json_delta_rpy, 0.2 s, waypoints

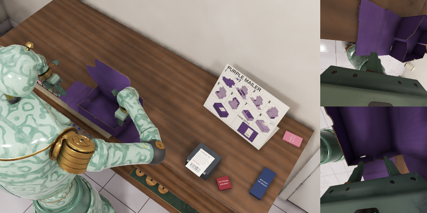R 411 -100 80, 1 16 -99, 100 2 1, 58. L 354 257 52, 10 -50 -86, -1 -87 50, 0. Base. Camera -211 -731 1493, 46 32 -83, 59 -80 2

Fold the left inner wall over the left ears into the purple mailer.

{"right": {"position": {"x": 0.5, "y": -1.1, "z": -9.3}, "rotation": {"roll": -0.4, "pitch": 0.2, "yaw": -0.1}, "grip": 0.53}, "left": {"position": {"x": -9.9, "y": 34.1, "z": -16.6}, "rotation": {"roll": -2.3, "pitch": -1.4, "yaw": 0.5}}}
